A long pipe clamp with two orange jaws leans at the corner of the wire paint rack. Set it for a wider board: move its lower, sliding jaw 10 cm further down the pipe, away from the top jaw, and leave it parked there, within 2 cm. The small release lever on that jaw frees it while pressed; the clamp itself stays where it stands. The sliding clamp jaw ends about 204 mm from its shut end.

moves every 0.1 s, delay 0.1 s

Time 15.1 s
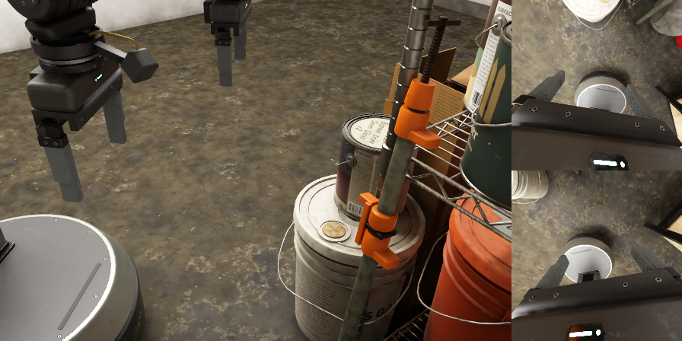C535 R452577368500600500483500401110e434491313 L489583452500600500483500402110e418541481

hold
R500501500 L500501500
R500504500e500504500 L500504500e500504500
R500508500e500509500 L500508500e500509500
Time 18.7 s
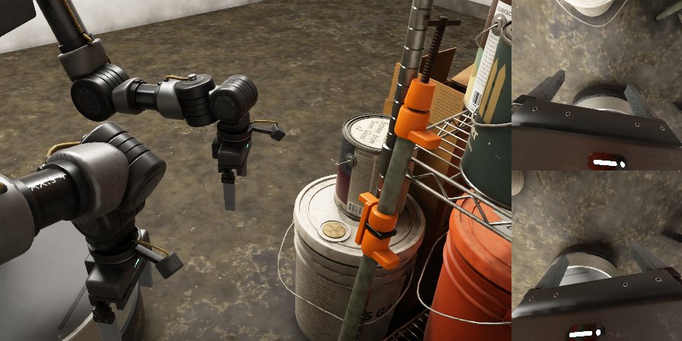C535 R452647368500600500483500401110e433560314 L489653452500600500483500402110e418609481

R500516500e501519499 L500516500e501522500
R500512500e501514499 L500512500e501517500
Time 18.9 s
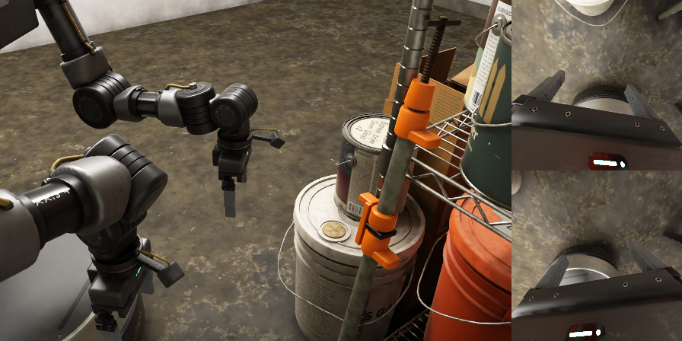C535 R452651368500600500483500401110e433564314 L489657452500600500483500402110e418613481

R499507500e501508500 L500507500e500510500
R500503500
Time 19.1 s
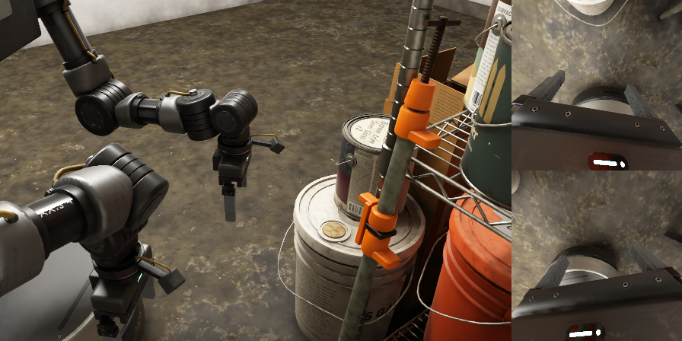C535 R452653368500600500483500401110e433567313 L489660452500600500483500402110e418617481

hold
hold
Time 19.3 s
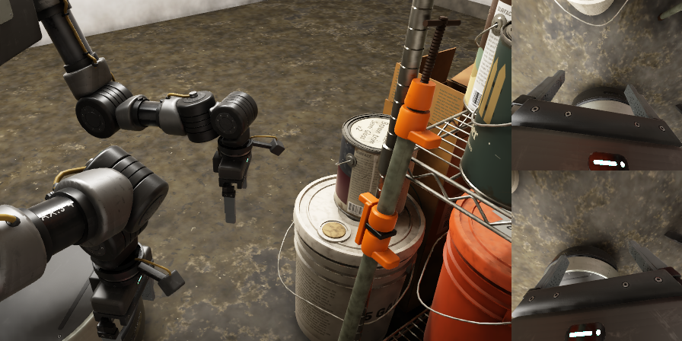C535 R452654368500600500483500401110e434568313 L489660452500600500483500402110e418618481

hold
R508497503505503495500e494496490
R518493507510506490500e487496481
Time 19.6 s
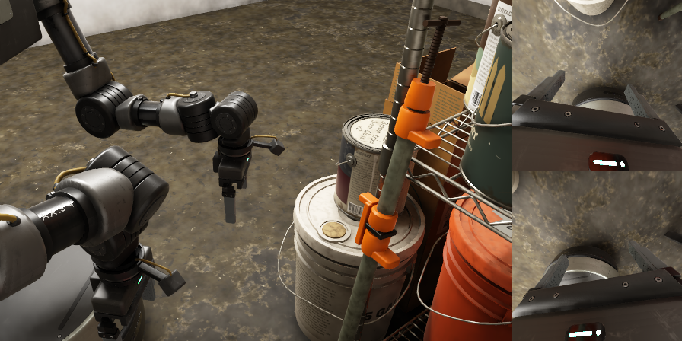C535 R452654368500600500483500401110e434568313 L489660452500600500483500402110e418618481

R525490509513508487500e481499477
R528489511514507486500e479503479
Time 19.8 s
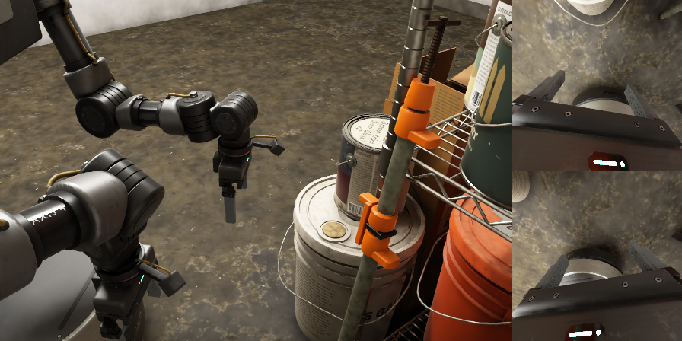C535 R454653368504600504480505402110e431567310 L489660452500600500483500402110e418618481

R531487511514507486500e480503481
R533485512514508486500
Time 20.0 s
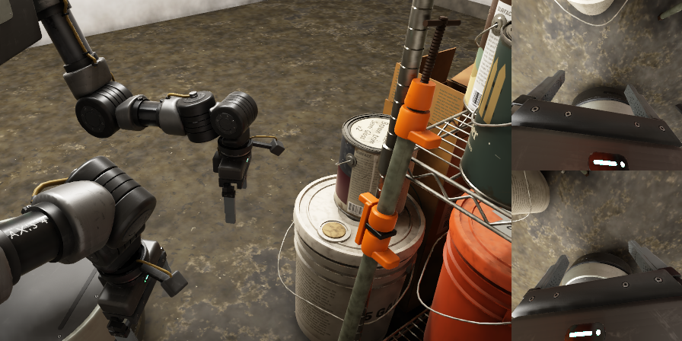C535 R460651370513598513476516404110e428567306 L489660452500600500483500402110e418618481

R536483512514508487500
R537483512514508487500
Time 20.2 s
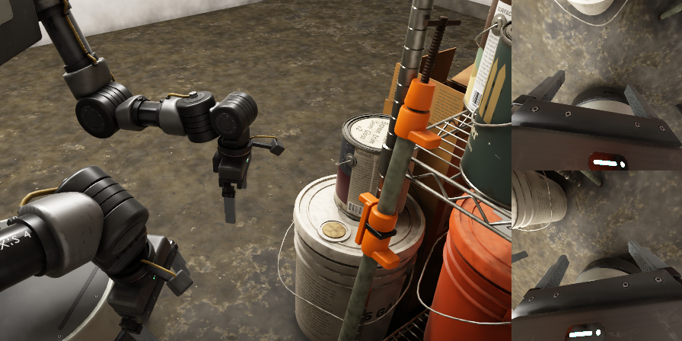C535 R468648373526594523473530409110e424568303 L489660452500600500483500402110e418618481

R539482512513507486500
R540481513513507486500
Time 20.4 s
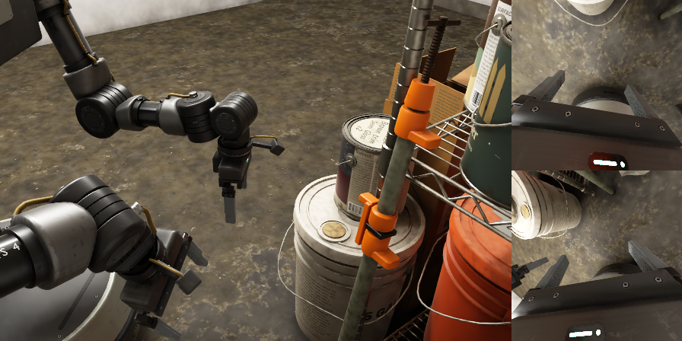C535 R475644376535589530471541413110e421569301 L489660452500600500483500402110e418618481

R541480513514508486500
R541480513514508486500e493511502
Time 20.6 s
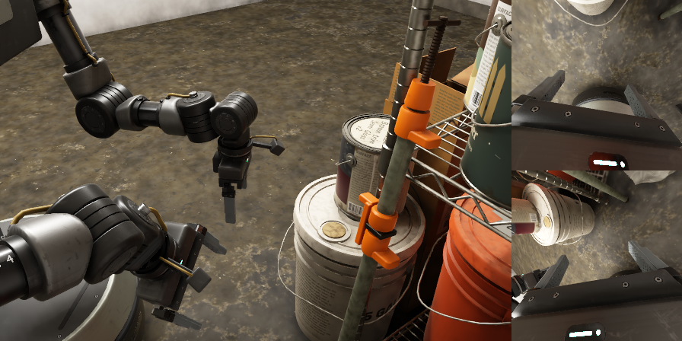C535 R483641378545582535471551419110e419571301 L489660452500600500483500402110e418618481

R541480512514508486500
R540479512514507486500
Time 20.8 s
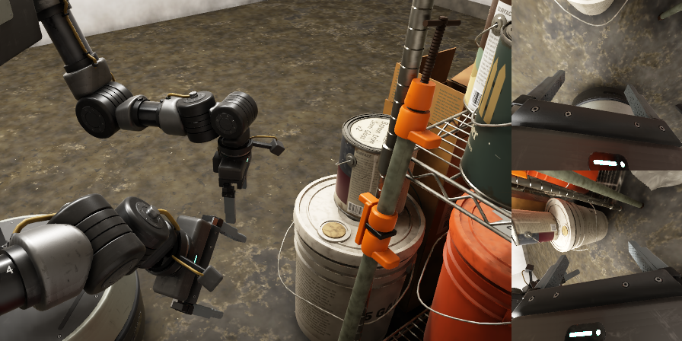C535 R489638380552576539471559424110e418574301 L489660452500600500483500402110e418618481

R539480512514508486500
R538481511513508486500
